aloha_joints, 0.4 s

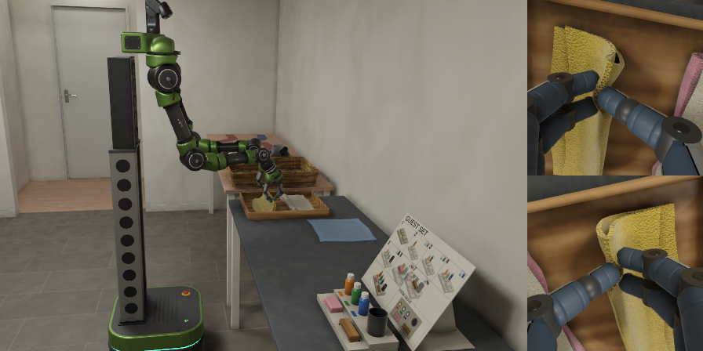R joints -17 13 81 -17 -57 -153, 594 -88 891, -1 0 -100, -100 9 1, 0, tips 0 -5 142, 12 10 145, -12 9 145. L joints -15 12 83 -16 -57 -156, 595 109 895, 0 1 -100, 100 9 0, 0, tips 0 -5 141, 12 -20 145, -12 -20 145. Torso joints 748. Base. Camera 156 -2195 1632, 17 95 -28, 98 -17 3
[-0.264, 0.206, 1.440, -0.274, -0.996, -2.718, 0.00, 0.000, -0.005, 0.141, 0.012, -0.020, 0.145, -0.012, -0.020, 0.145, -0.303, 0.223, 1.409, -0.290, -0.998, -2.673, 0.00, 0.000, -0.005, 0.142, 0.012, 0.010, 0.145, -0.012, 0.009, 0.145, 0.748, 0.000, 0.000, 0.000]

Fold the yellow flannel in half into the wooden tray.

[-0.251, 0.264, 1.299, -0.282, -0.911, -2.703, 0.00, 0.000, -0.017, 0.133, 0.012, -0.008, 0.142, -0.012, -0.006, 0.141, -0.290, 0.282, 1.264, -0.301, -0.911, -2.657, 0.00, 0.000, 0.007, 0.135, 0.012, -0.003, 0.140, -0.012, -0.003, 0.140, 0.748, 0.000, 0.000, 0.000]
